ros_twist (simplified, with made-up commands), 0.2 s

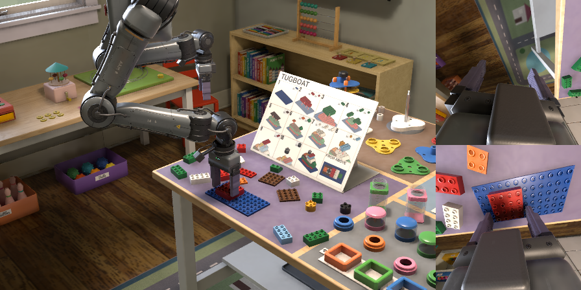R 208 -252 38, 0 0 -100, 53 -84 0, 73. L 233 315 140, 0 0 -100, 0 -100 0, 94. Base. Camera -49 -1819 952, 14 89 -44, 99 -17 -3

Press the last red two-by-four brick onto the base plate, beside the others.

right_twist: {linear: {x: 0.019, y: 0.141, z: 0.082}, angular: {x: 0.00, y: -0.01, z: -0.40}}
right_gripper: {position: 0.073}
left_twist: {linear: {x: 0.000, y: 0.000, z: 0.000}, angular: {x: 0.00, y: 0.00, z: 0.00}}
left_gripper: {position: 0.094}
cmd_vel: {linear: {x: 0.000, y: 0.000}, angular: {z: 0.00}}
